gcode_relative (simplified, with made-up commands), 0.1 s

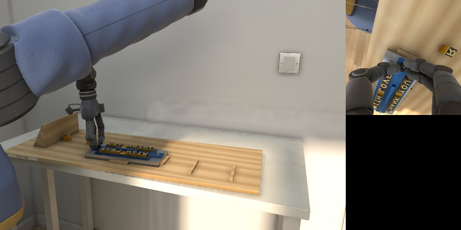R 597 -1 48, 2 -10 -99, 86 50 -3, 10, tips 0 -19 159, 15 9 159, -15 19 161. Base. Camera -232 -723 447, 87 42 -26, 44 -90 1

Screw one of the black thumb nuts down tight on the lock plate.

G91 G1 X0.0 Y-0.2 Z0.5 A-0.3 B0.9 C8.2 S13.0
M100 (thumb) 0.0 -2.2 0.0
M100 (index) 0.0 1.9 0.0
M100 (middle) 0.0 1.9 -0.1
